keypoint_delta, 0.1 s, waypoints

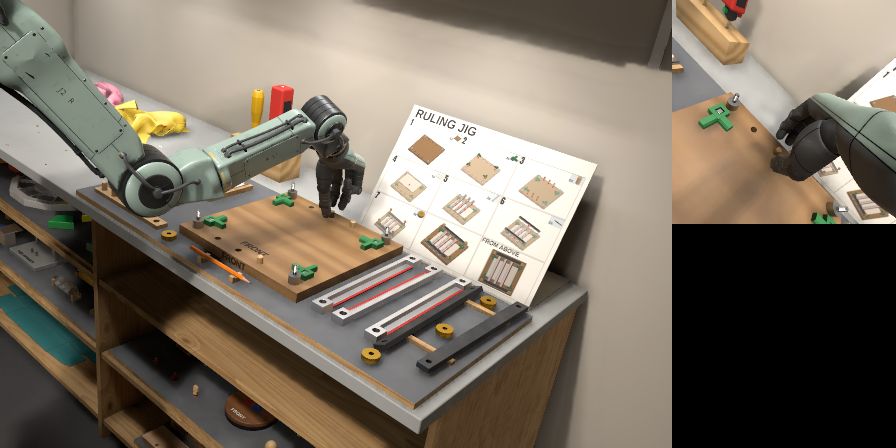R 62 585 1354, 2 100 5, 45 -5 89, 31, tips 19 31 149, 31 81 150, 8 82 150, -13 50 75. Base. Camera 1406, 5 42 91, 99 -12 0

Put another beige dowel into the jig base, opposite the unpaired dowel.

R440480500498500496502500504t500500500i500501500m500500500r500499504 B500500500
